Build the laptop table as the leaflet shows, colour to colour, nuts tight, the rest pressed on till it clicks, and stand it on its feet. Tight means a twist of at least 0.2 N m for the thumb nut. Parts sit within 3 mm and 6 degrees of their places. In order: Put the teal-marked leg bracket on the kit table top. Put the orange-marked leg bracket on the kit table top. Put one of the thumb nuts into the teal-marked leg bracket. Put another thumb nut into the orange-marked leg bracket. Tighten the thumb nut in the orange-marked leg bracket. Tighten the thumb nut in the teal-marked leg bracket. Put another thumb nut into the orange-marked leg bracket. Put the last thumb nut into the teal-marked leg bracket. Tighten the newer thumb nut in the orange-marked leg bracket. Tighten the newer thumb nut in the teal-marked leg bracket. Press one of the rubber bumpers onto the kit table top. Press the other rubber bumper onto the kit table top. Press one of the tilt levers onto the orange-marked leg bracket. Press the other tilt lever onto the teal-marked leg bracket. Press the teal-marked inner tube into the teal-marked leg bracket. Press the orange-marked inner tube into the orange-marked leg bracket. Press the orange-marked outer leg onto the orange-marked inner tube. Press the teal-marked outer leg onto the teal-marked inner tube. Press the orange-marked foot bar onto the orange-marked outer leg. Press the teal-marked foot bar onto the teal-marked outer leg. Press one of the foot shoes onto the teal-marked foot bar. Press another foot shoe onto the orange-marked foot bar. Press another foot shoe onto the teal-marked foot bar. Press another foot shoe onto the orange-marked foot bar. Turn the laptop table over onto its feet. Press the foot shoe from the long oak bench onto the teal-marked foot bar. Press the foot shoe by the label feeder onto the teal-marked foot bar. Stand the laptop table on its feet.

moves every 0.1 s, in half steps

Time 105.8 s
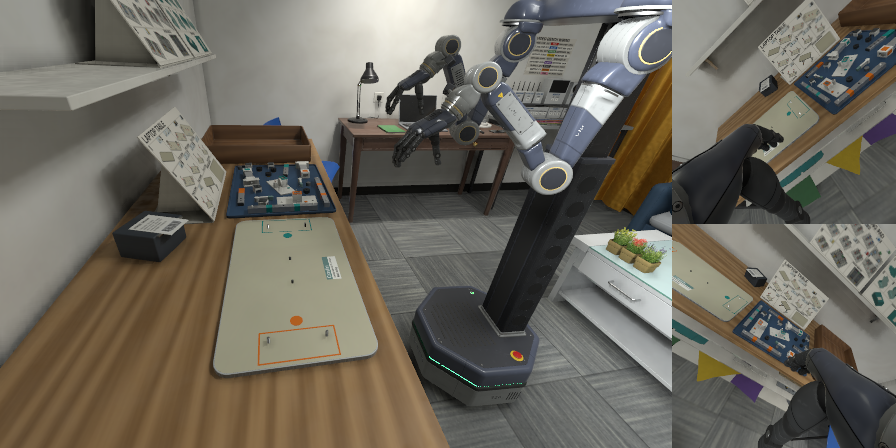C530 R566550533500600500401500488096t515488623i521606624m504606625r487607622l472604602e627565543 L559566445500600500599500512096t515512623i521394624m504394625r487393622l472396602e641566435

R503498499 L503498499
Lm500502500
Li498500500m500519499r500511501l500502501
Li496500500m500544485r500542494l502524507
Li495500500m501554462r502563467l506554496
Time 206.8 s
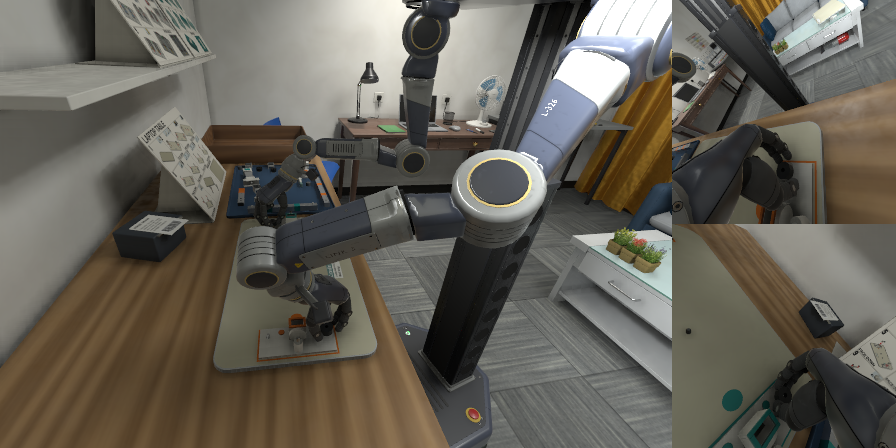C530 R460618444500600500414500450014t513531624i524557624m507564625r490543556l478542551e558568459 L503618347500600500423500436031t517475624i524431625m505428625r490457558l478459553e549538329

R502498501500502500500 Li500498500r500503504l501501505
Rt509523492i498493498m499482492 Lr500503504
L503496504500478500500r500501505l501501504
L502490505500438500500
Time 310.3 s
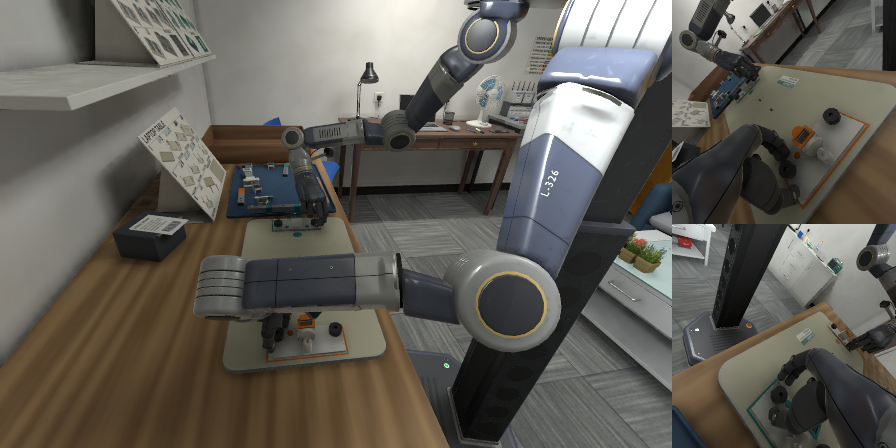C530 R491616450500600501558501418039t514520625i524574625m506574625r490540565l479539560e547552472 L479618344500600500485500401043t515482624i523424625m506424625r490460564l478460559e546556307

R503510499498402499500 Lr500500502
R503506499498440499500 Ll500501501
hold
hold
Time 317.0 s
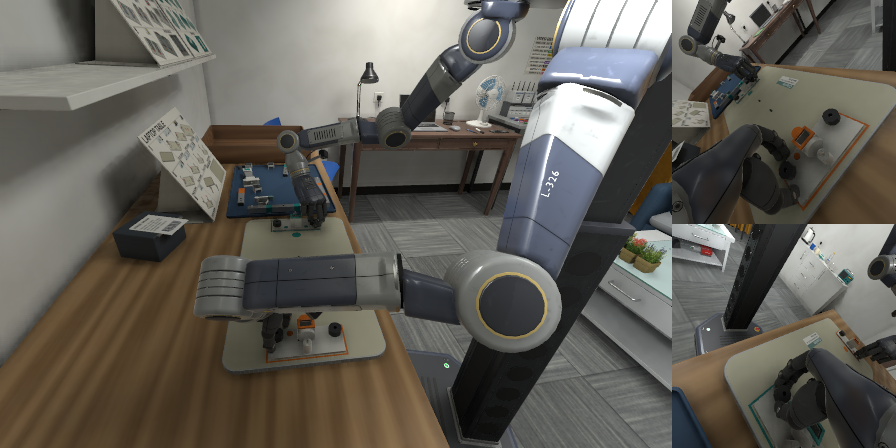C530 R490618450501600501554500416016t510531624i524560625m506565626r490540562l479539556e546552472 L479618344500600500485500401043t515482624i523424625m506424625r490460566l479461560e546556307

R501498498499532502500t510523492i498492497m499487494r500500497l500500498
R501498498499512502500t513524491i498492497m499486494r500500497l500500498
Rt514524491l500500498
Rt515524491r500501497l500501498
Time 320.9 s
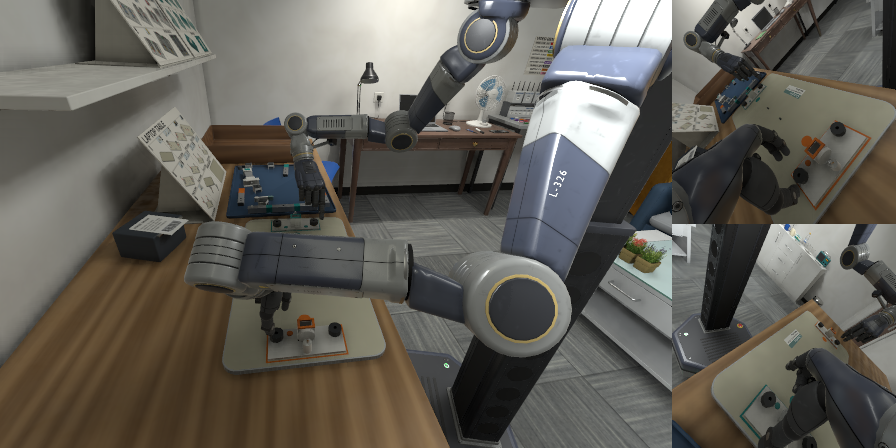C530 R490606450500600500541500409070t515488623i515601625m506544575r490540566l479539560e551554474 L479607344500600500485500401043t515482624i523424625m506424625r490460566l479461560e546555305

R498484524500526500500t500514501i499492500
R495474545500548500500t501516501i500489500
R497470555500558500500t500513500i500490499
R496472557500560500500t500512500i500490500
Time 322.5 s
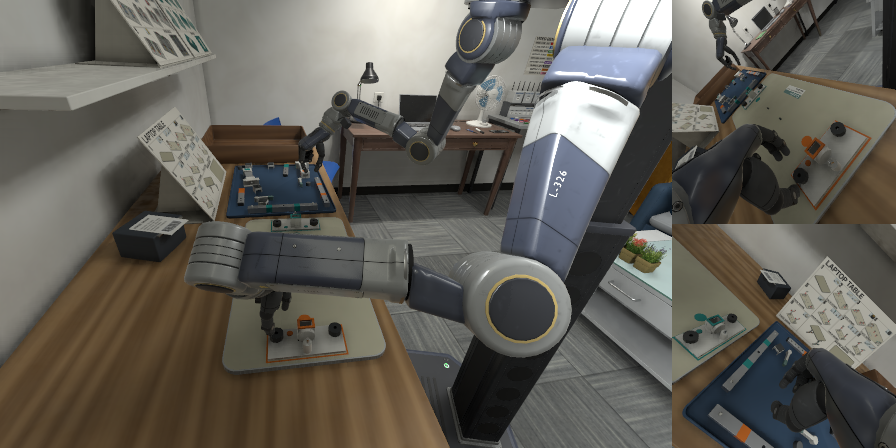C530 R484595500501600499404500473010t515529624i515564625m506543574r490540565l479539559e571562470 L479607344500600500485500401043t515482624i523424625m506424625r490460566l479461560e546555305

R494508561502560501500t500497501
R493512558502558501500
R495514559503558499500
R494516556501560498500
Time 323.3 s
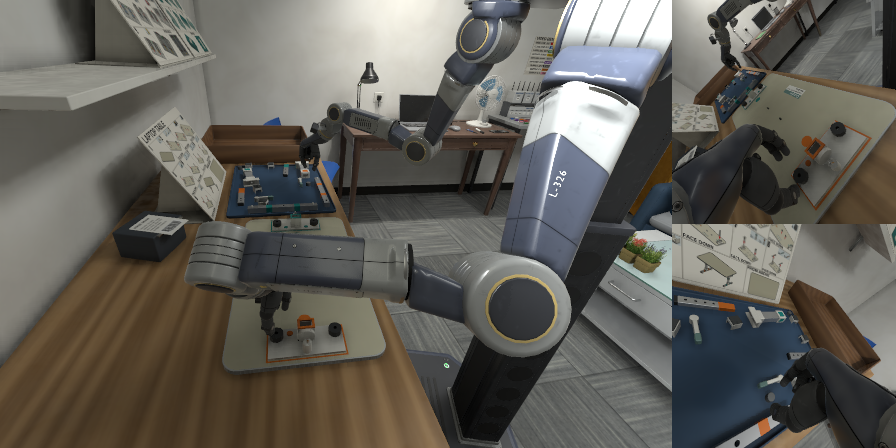C530 R481602525500600499417500556014t515526625i515567625m506543575r490540566l479539559e567562469 L479607344500600500485500401043t515482624i523424625m506424625r490460566l479461560e546555305

R497538530501536498500
R500544516500518500500
R501528503
R501508498502502501500
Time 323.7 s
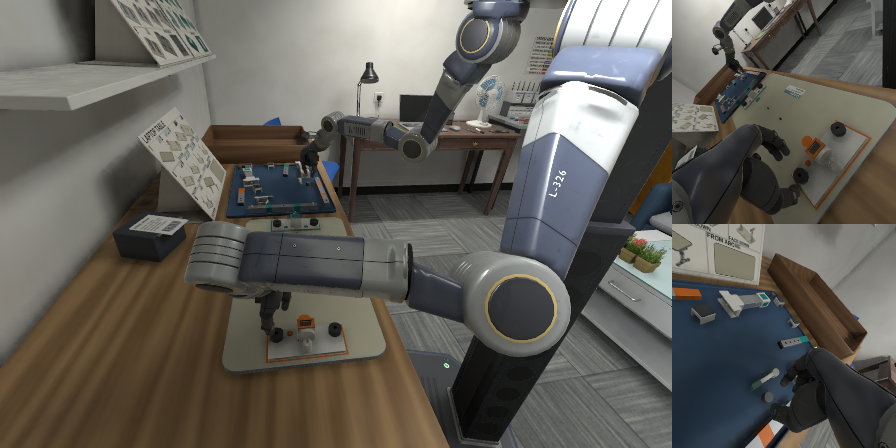C530 R480610531500600499433501574014t515526625i515567625m506543575r490540566l479539559e565561470 L479607344500600500485500401043t515482624i523424625m506424625r490460566l479461560e546555305

hold
hold
R503498499
hold
R503500499
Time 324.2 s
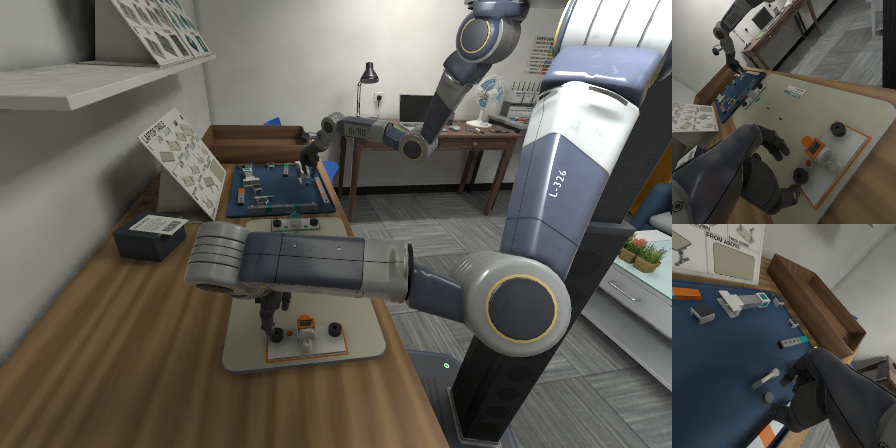C530 R480611531500600500433500574014t515526625i515567625m506543575r490540566l479539559e565561470 L479607344500600500485500401043t515482624i523424625m506424625r490460566l479461560e546555305

R500512500
R500526500
R500530500
R502528501
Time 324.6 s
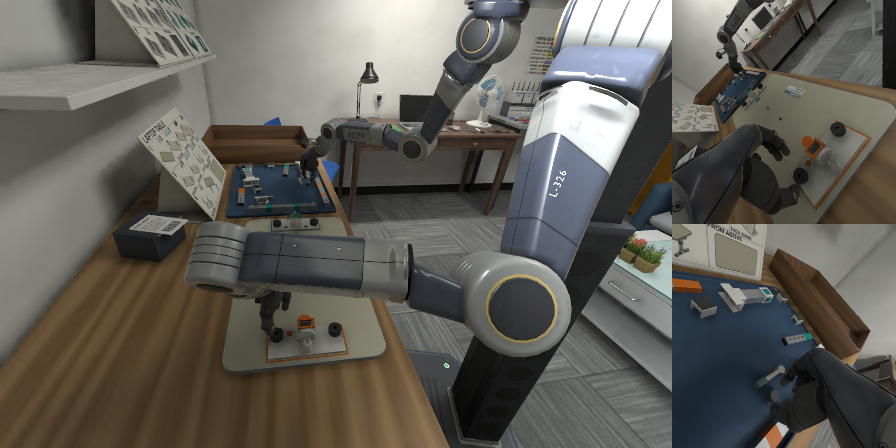C530 R480616531500600500433500574014t515526625i515567625m506543575r490540566l479539559e564561470 L479607344500600500485500401043t515482624i523424625m506424625r490460566l479461560e546555305

R502524501
R503520499t500506500i500497500
Rt500507500i500496500
R501502498t500506500i500496500
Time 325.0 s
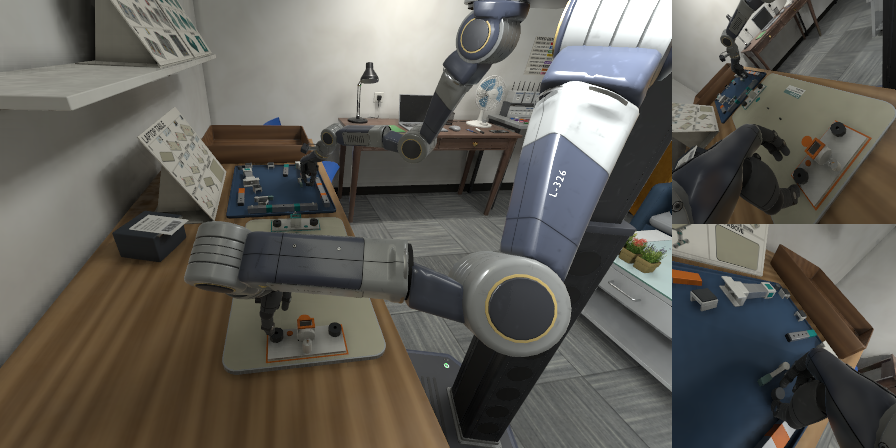C530 R480620531500600500433500574008t515531625i515565625m506543575r490540566l479539559e564561470 L479607344500600500485500401043t515482624i523424625m506424625r490460566l479461560e546555305

Rt500505500i500496500
Rt500505500i500496500
R503498499t500501499i500499500
Rt501506497i501495498m500500499r500500499l500500499
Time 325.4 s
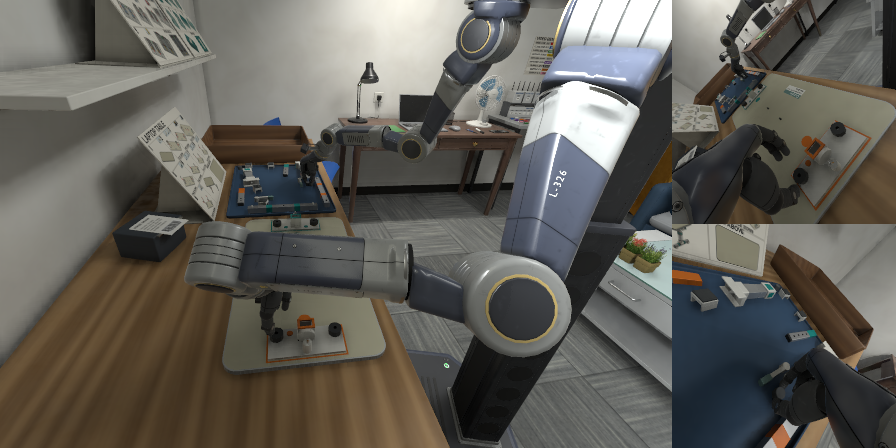C530 R480620531500600500433500574005t515533625i515563626m506543575r490540566l479539559e564561470 L479607344500600500485500401043t515482624i523424625m506424625r490460566l479461560e546555305

Rt501511496i502489496m500500497r500500497l500500498
R503494499t501514496i502486496l500500497
R503468499i502487496m500500497r500500497
R502440497500498500500m500500497r500500497l501500497
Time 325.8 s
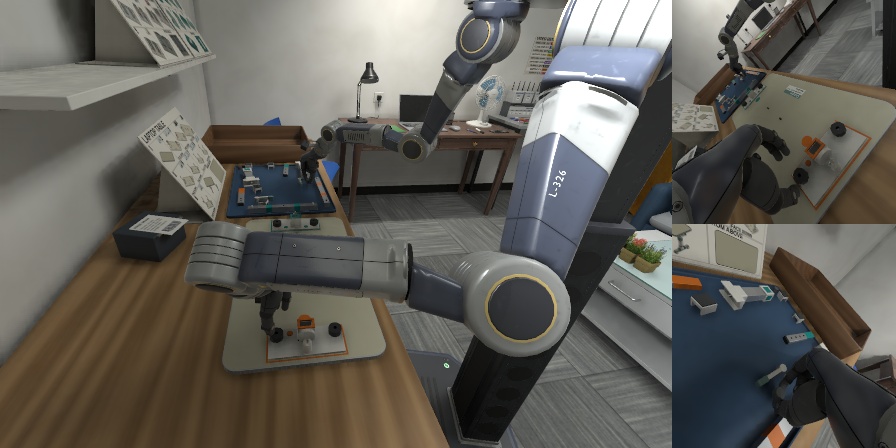C530 R480616531500600500433500574003t515534624i515562625m506544571r490540563l479539556e564561469 L479607344500600500485500401043t515482624i523424625m506424625r490460566l479461560e546555305

R502434480500490500500m500500497r500500497
R503444458500478500500m500500497r500500497l501501498
R505456429500462500500t502513496m500500497r500500497l500500498
R505466404500448500500
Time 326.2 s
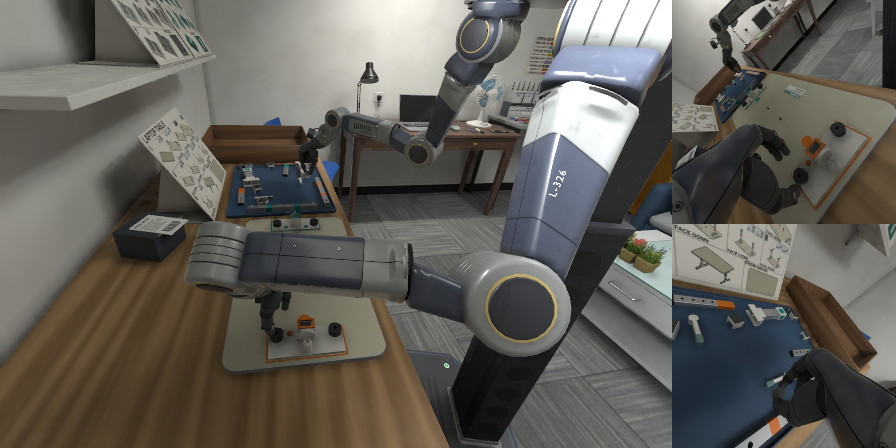C530 R480604519499600500418499557003t515534624i516562625m507544567r491540559l479539553e568563466 L479607344500600500485500401043t515482624i523424625m506424625r490460566l479461560e546555305

R506472394498444499500m500500497r499501497l500501498
R506476391498442499500
R506480387500442500500m500500497l500501499
R507482385500442500500
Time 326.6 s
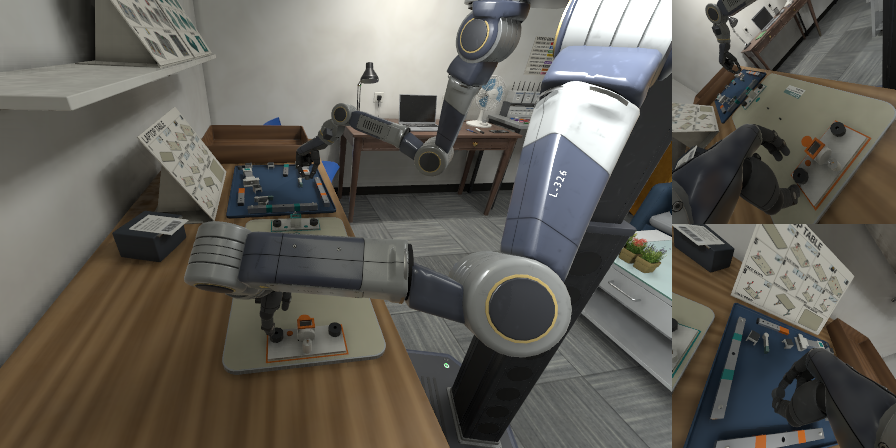C530 R481599494500600501401500517003t515534624i516562625m507544564r490541557l479540552e575566459 L479607344500600500485500401043t515482624i523424625m506424625r490460566l479461560e546555305

R507484385498442499500m500501498r500502499l500501499
R505488384498442499500
R506494382498444499500e506500497
R506496382498444499500
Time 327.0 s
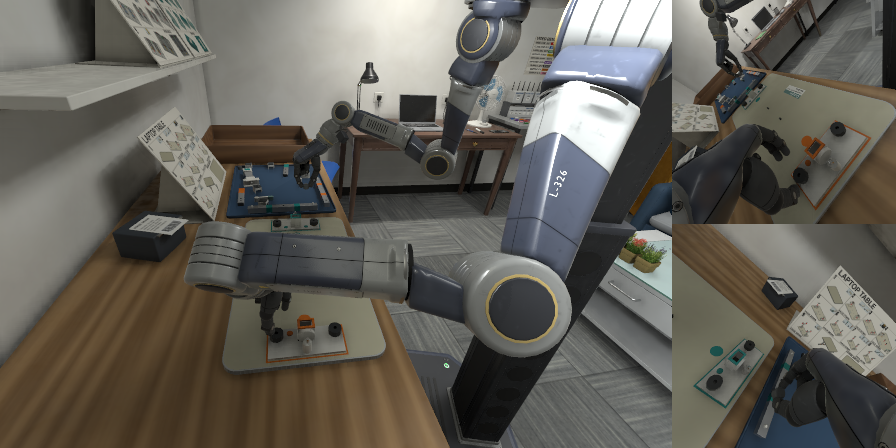C530 R483597468500600501404500473004t515534624i516562625m507545563r490543556l478541551e577567456 L479607344500600500485500401043t515482624i523424625m506424625r490460566l479461560e546555305

R507498385498444499500
R508500383498442499500
R507504385498444499500
R507506385498444499500
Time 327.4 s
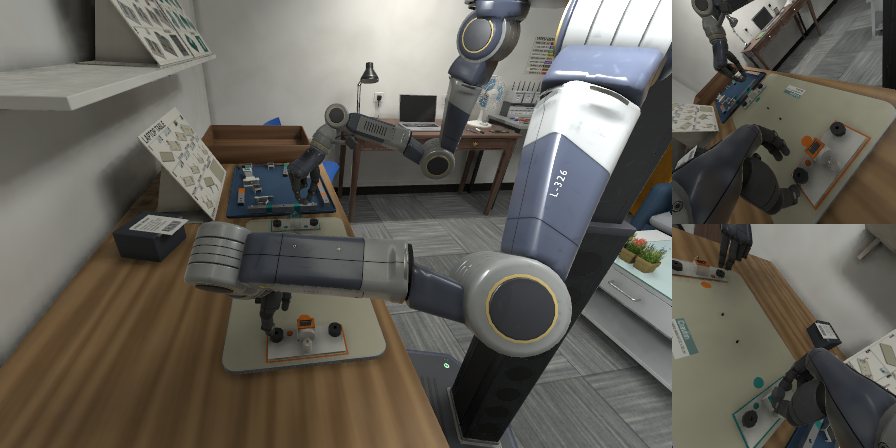C530 R484597445500600501421501438004t515534624i516562625m507545563r490543556l478541551e575567456 L479607344500600500485500401043t515482624i523424625m506424625r490460566l479461560e546555305

R507510385497444501500
R506512387499444502500
R507516388500444500500
R507520388498444499500
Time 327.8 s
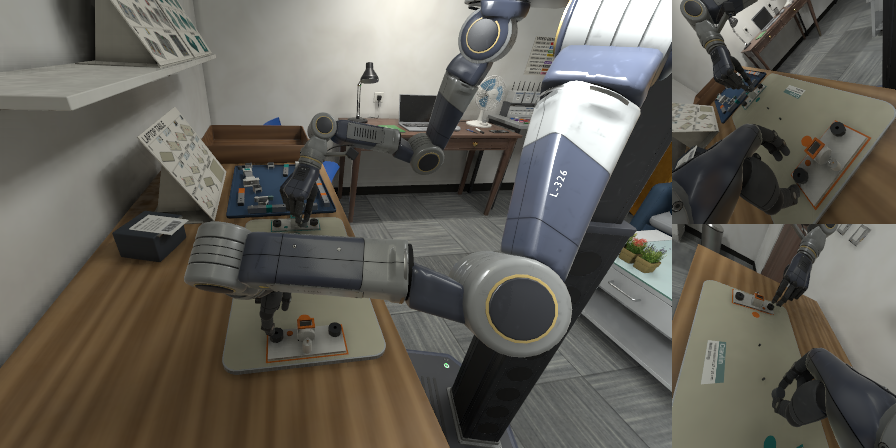C530 R485601416501600501460501408004t515534624i516562625m507545563r490543556l478541551e567565459 L479607344500600500485500401043t515482624i523424625m506424625r490460566l479461560e546555305

R507522389497444501500e428476510
R506524394499444502500
R507528396499444502500
R506534403497448501500
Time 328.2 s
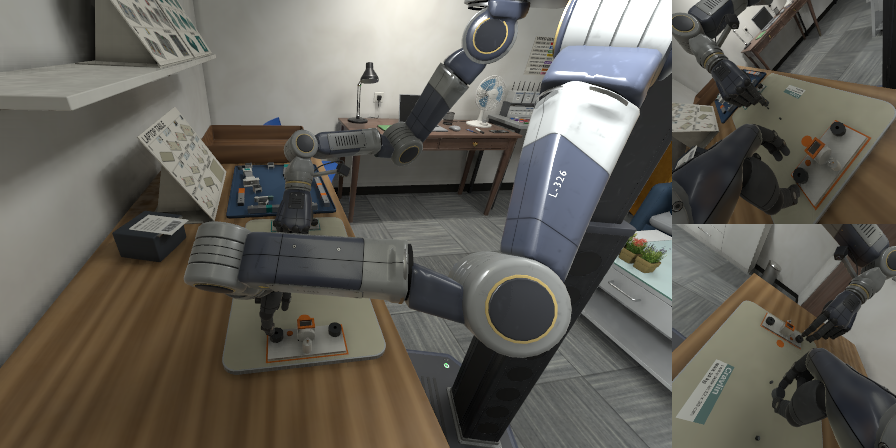C530 R486606395500600501498501400004t515534624i516562625m507545563r490543556l478541551e550559458 L479607344500600500485500401043t515482624i523424625m506424625r490460566l479461560e546555305

R504542436497464501500
R502544471499484502500
R502528492499496502500
R502508501
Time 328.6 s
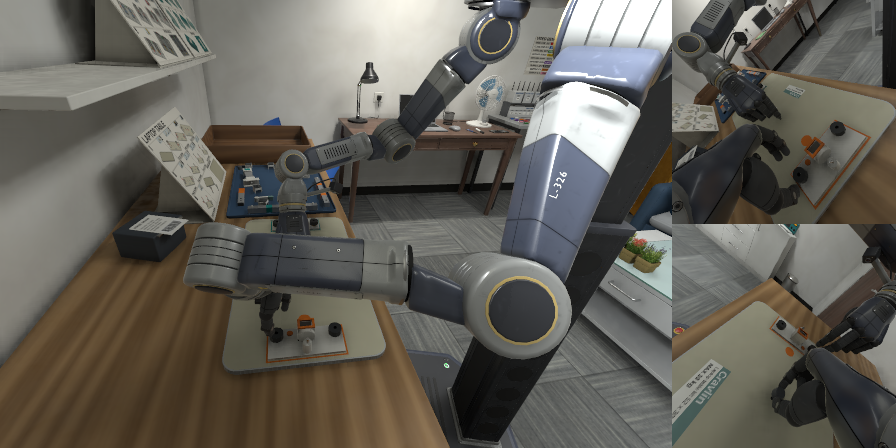C530 R487614385500600501516501401004t515534624i516562625m507545563r490543556l478541551e542555452 L479607344500600500485500401043t515482624i523424625m506424625r490460566l479461560e546555305

R501500503
hold
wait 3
R503498504
hold
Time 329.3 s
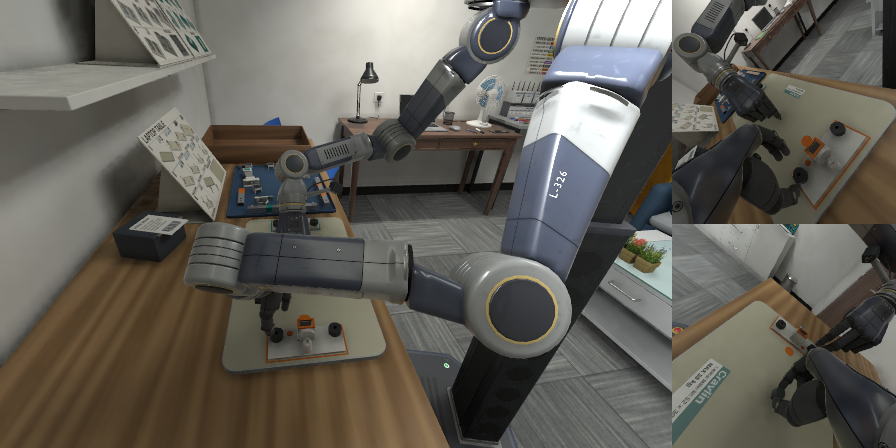C530 R486614385500600500516500401004t515534624i516562625m507545563r490543556l478541551e543556453 L479607344500600500485500401043t515482624i523424625m506424625r490460566l479461560e546555305

hold
hold
R501502503498500499500
R499506502496500500500
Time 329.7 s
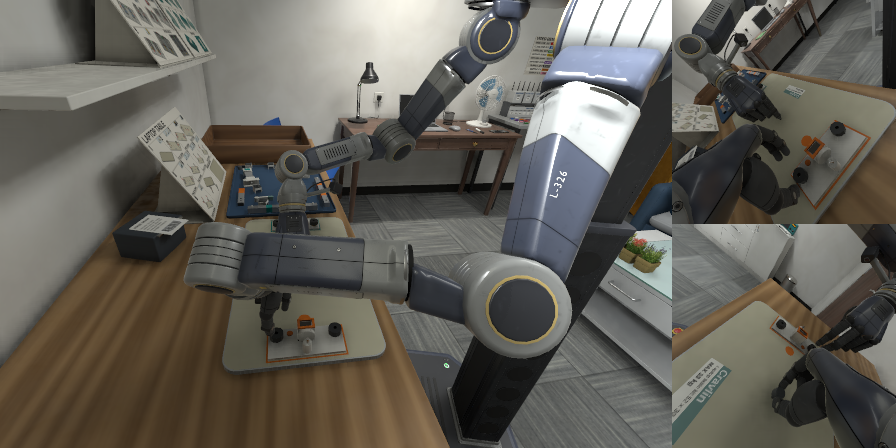C530 R486615386500600500516500401004t515534624i516562625m507545563r490543556l478541551e543556452 L479607344500600500485500401043t515482624i523424625m506424625r490460566l479461560e546555305

R499508502
R503508504
R503508502
R502510501
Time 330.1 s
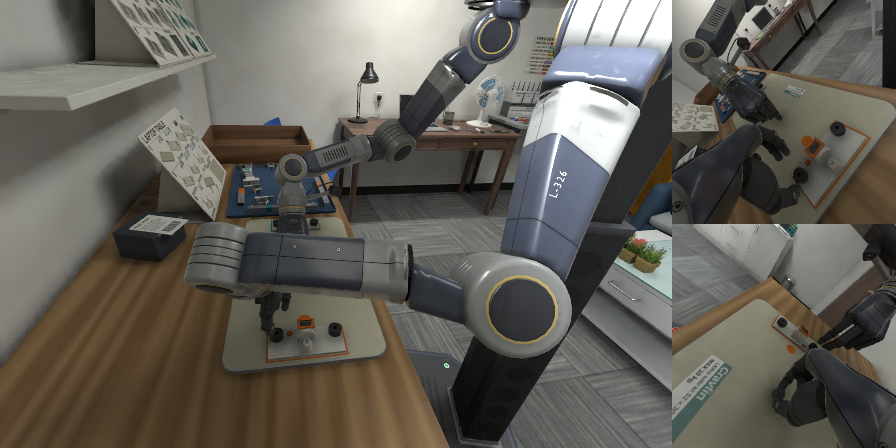C530 R486617386500600498516498401004t515534624i516562625m507545563r490543556l478541551e543556452 L479607344500600500485500401043t515482624i523424625m506424625r490460566l479461560e546555305

R502508501
hold
hold
R502502501
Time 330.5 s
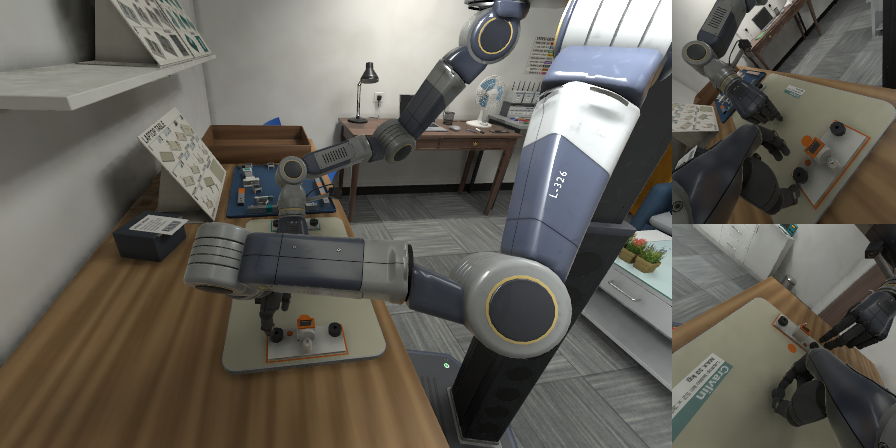C530 R486618386500600498516498401004t515534624i516562625m507545563r490543556l478541551e543556452 L479607344500600500485500401043t515482624i523424625m506424625r490460566l479461560e546555305

R502508501
R503510502
R503512502
hold
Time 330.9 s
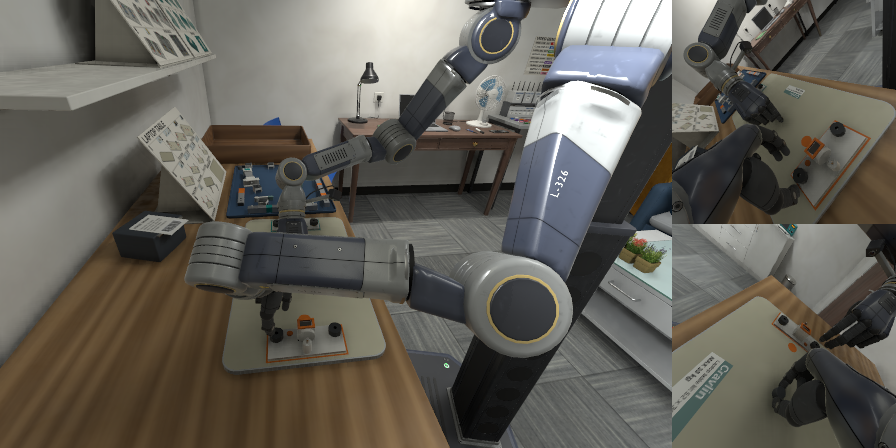C530 R486619385500600498516498401004t515534624i516562625m507545563r490543556l478541551e543556451 L479607344500600500485500401043t515482624i523424625m506424625r490460566l479461560e546555305

hold
R503504502
R503500502
R503496502
R503494502
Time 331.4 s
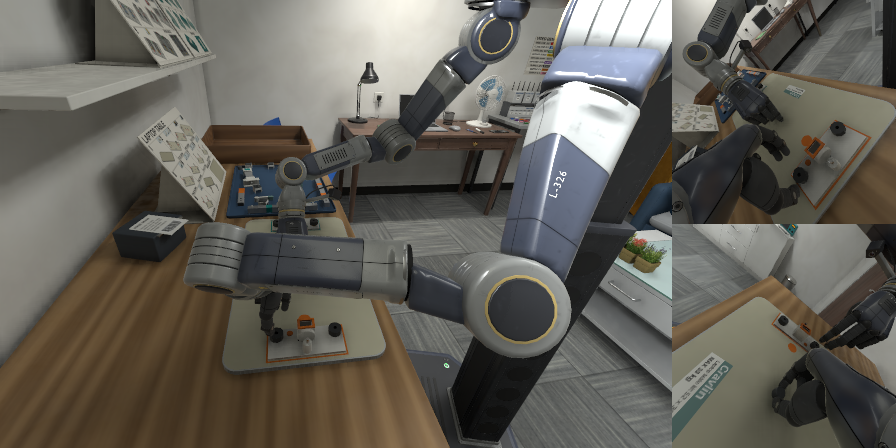C530 R486618386500600498516498401004t515534624i516562625m507545563r490543556l478541551e543556452 L479607344500600500485500401043t515482624i523424625m506424625r490460566l479461560e546555305

hold
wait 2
Lt500501501i500499501m500501500
Lt500507502i499491502m499509497
Lt500517501i496481501m499525480
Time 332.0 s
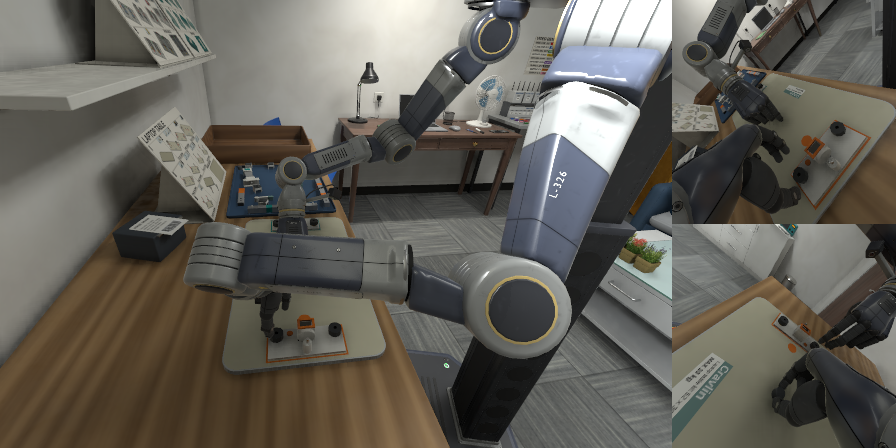C530 R486618386500600498516498401004t515534624i516562625m507545563r490543556l478541551e543556452 L479607344500600500485500401045t515484625i523421626m506427624r490460566l479461560e546555305

Lt500523499i494478499m500530459
Lt500522498i494480497m501520460
Lt501514498i496489497m501506476
Lm501502491
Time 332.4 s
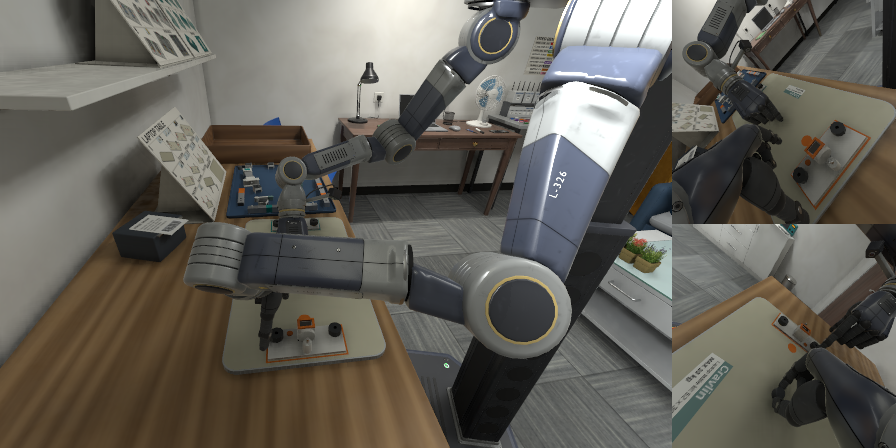C530 R486618386500600498516498401004t515534624i516562625m507545563r490543556l478541551e543556452 L479607344500600500485500401069t515510624i516396624m506457580r490460566l479461560e546555305

Lm500500495
Lm500499496
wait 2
R503498502
R503502502t501510497i501491497
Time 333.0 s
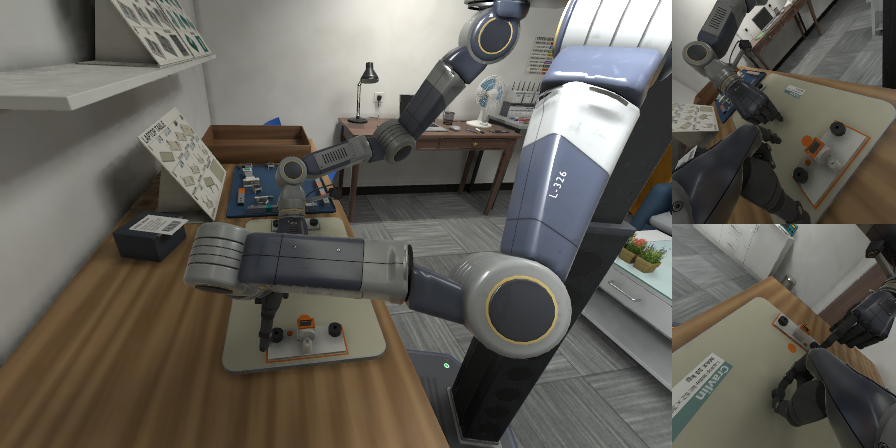C530 R486618386500600498516498401004t515534624i516562625m507545563r490543556l478541551e543556452 L479607344500600500485500401072t515512623i516394624m506456575r490460566l479461560e546555305

Rt501503499i501497499
Rt500499500i500501500
Rt500498500i500502500
Rt500497500i500503500
Rt500496500i500504500
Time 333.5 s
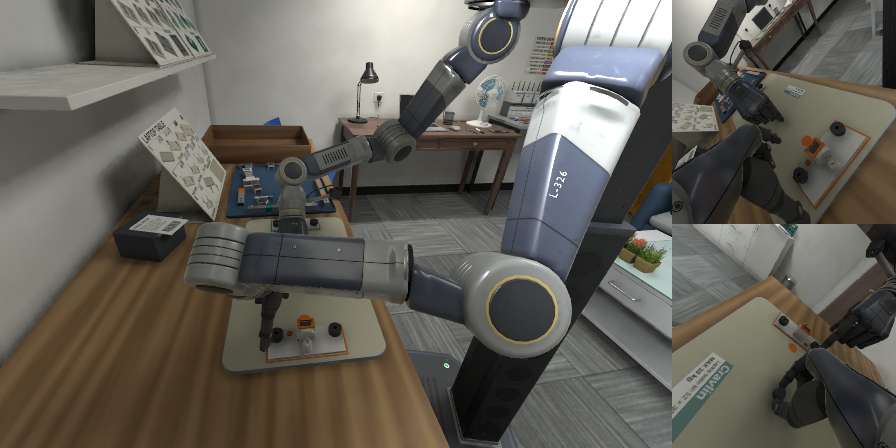C530 R486619386500600498516498401008t515532624i516564625m507545563r490543556l478541551e543556452 L479607344500600500485500401072t515512623i516394624m506456574r490460566l479461560e546555305

Rt500494500i500504500m500499505r500500503l500500503
Ri499502500m500499506r500499504l500499503
R502494501m500500507r500498507l501498506 L497496505500496500500t500497501i500510502
R502474501m500500506l500499504 L464488528500476500500t500489501i500518502
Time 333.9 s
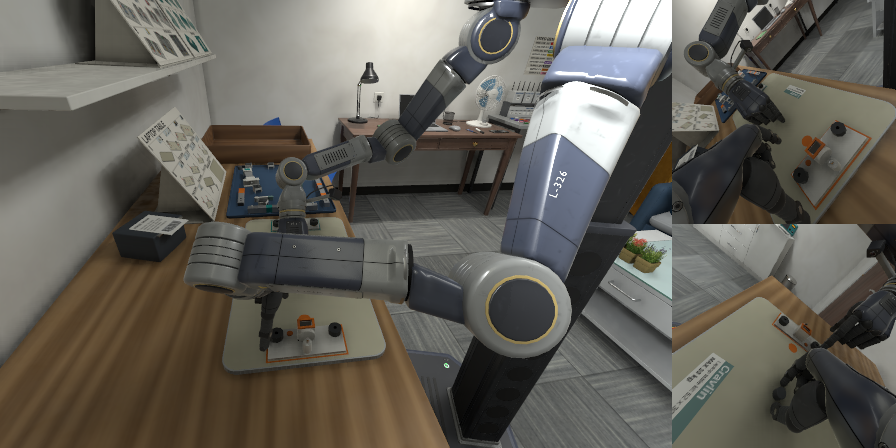C530 R486618386500600498516498401014t515526624i515568625m507544569r490541561l478540555e543556452 L479606344500600500486500401070t515511623i516397624m506456574r490460566l479461560e546555306

R502450501m499500505r500501503l500500503 L427480549500456500500t499489501i499516501
R501424503r500500502l500500502 L412478559500448500500t499488500i499512500
R501406503m500500502r500500502e483486518 L410480564501444503500t500489500i500512500e454484520
R502394501m500500501 L410486564501444503500t500488500i500512500
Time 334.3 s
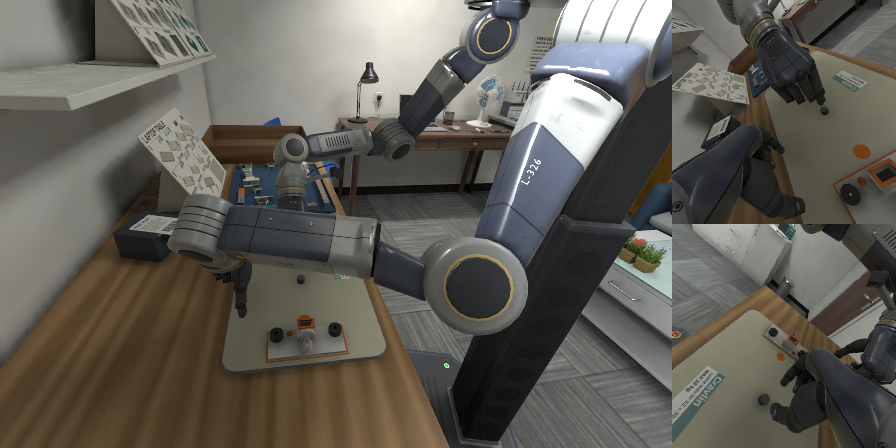C530 R486603386500600498516498401015t515526624i515568625m506543573r490541565l478540558e542555455 L460602356501600500524500403044t515496624i515417626m506456574r490460566l479461560e537552310

R502390501r500499501l500500501 L415492558499448502500t500488500i500512500
R502388501 L449496538501468503500t500490500i500510500
R502388501l501499501 L485496515t500490500i500505500
R503388499 L500498500t500491500i500504500
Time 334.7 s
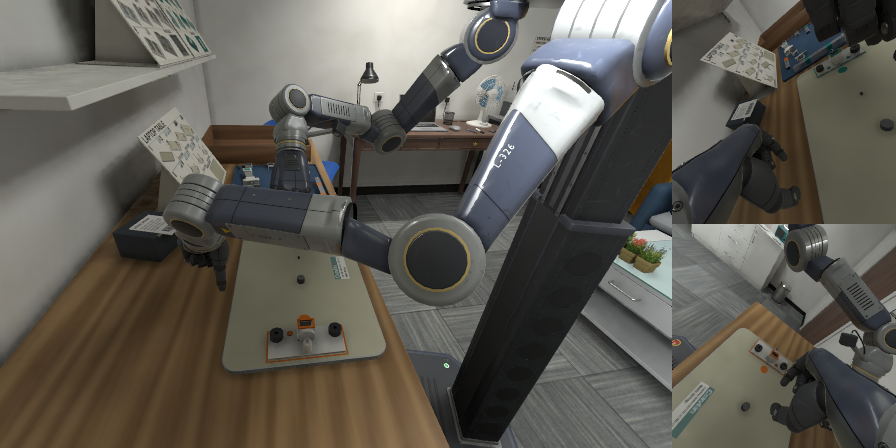C530 R486581386499600498516498401014t515526624i515568625m506543574r490540566l478540559e536550457 L448602364501600500546500411026t515484625i515430626m506456574r490460566l479461560e530550314

R504396497 Lt500500499i500504499l500500499
R503438499 Lt501492498i501512497m500500498r500500498l500500498
R502480501 Lt500498500i500501500m500501500r499500500l501500500
Lt501490499i501506499m500500499r500500499l501500499
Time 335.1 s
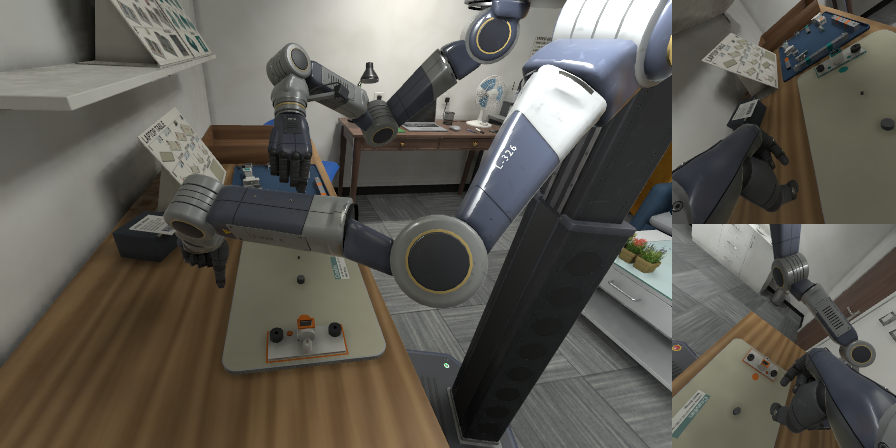C530 R486563386500600499516499401014t515526624i515568625m506543574r490540566l479539560e531545457 L448602364500600501546501411013t515475623i516438624m506457573r490460565l479461559e530550314

Lt499500501i499494501m500500501r500500501l500500501
Lt499500501i499496501
Li499495501
B500499500
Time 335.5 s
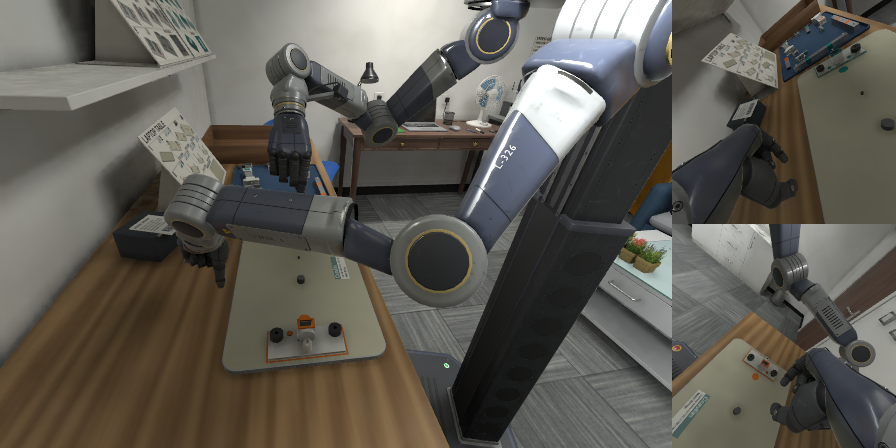C530 R486564386500600498516499401014t515526624i515568625m506543574r490540566l479539560e531545457 L448602364500600500546501411014t515474625i515433625m506457574r490460566l478461560e531550314

B501496500
B503490500
B505483500
B506478500
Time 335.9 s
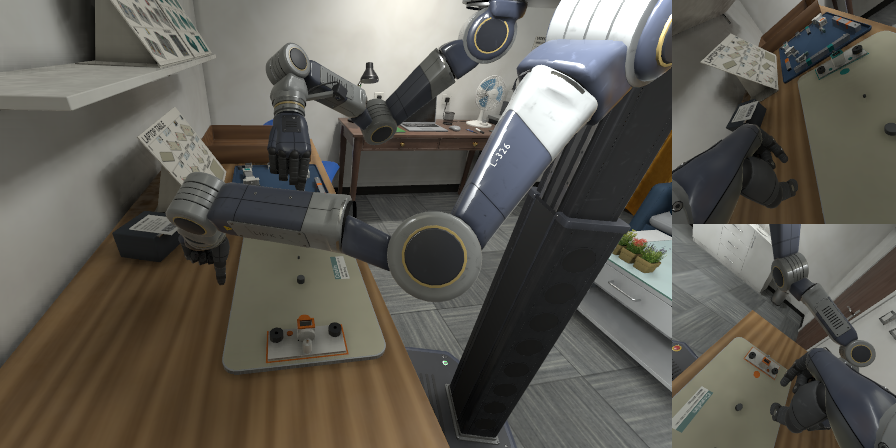C530 R485564389500600499516499401014t515526624i515568625m506543574r490540566l479539560e530545461 L447602368500600501546501411015t515474625i515433625m506456574r490460566l478461560e530550319

B507473500
B508468500
B510463500
B511458500
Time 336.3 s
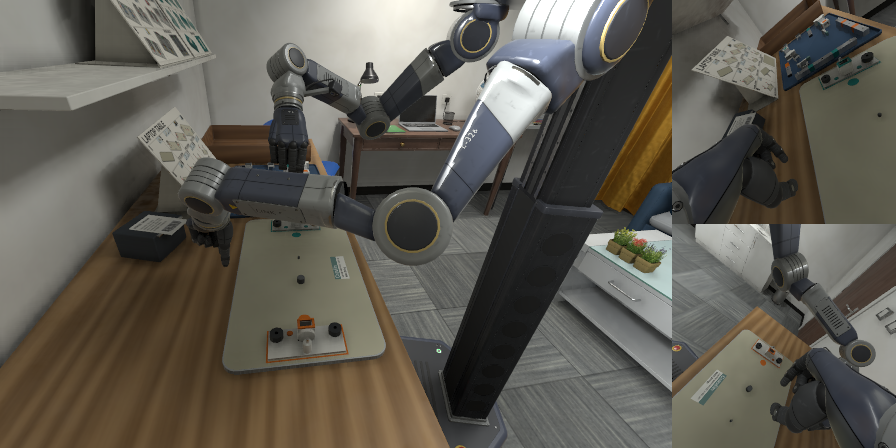C530 R483564404500600499516499401014t515526624i515568625m506543574r490540566l479539560e528545475 L445602383500600501546501411015t515474625i515433625m506456574r490460566l478461560e527550333

B512454500
B513450500
B515446500
B516443500
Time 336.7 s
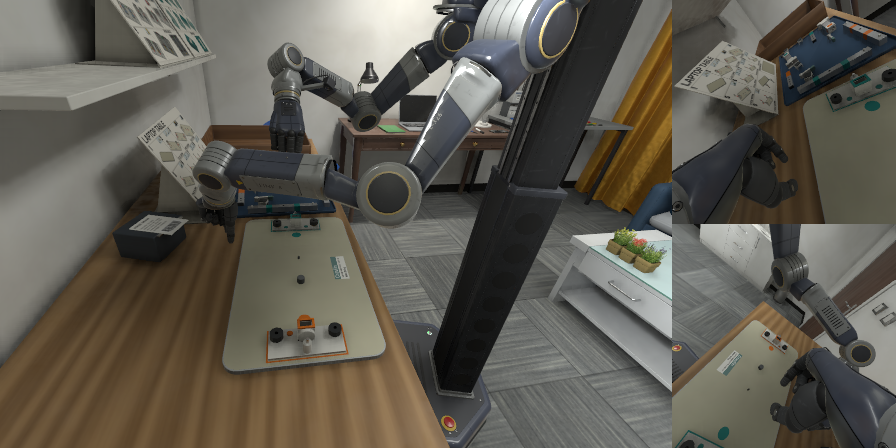C530 R479564427500600499516499401014t515526624i515568625m506543574r490540566l479539560e524545498 L441602405500600501546501411015t515474625i515433625m506456574r490460566l478461560e524550356

B516440500
B516438500
B517436500
B518433500
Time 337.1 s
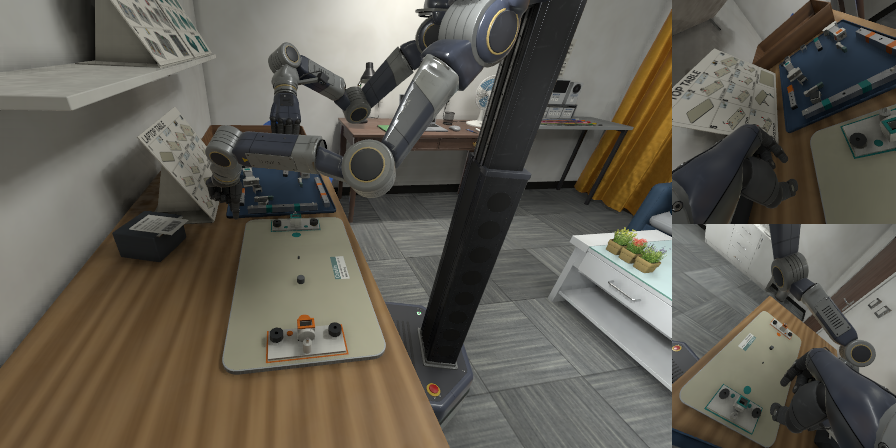C530 R474564455500600499516499401014t515526624i515568625m506543574r490540566l479539560e519545527 L436602434500600501546501411015t515474625i515433625m506456574r490460566l478461560e519550384

B518432500
B518431500
B518431500
B519431501
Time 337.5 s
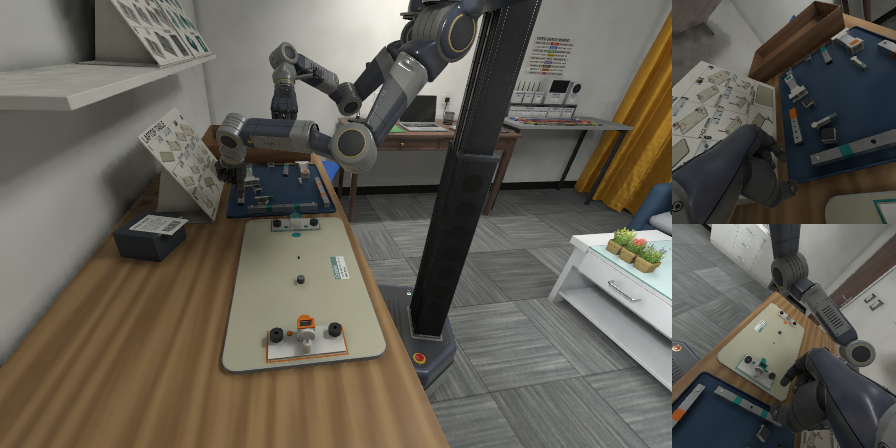C530 R470564483500600499516499401014t515526624i515568625m506543574r490540566l479539560e514545558 L432602462500600500546501411015t515474625i515433625m506456574r490460566l478461560e514550416

B519432500
B518432500
B517434500
B517436500
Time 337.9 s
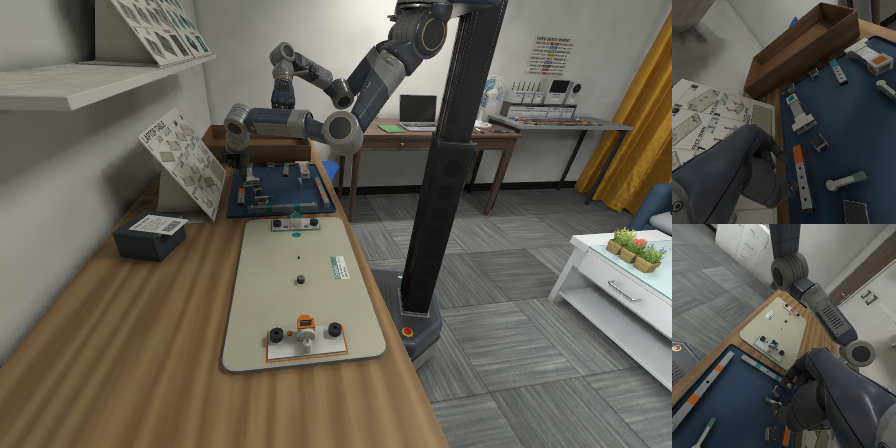C530 R464564514500600498516499401014t515526624i515568625m506543574r490540566l479539560e509545589 L426602493500600500546500411015t515474625i515433625m506456574r490460566l478461560e508550447

B517438500
B516440500
B515444500
B514447500
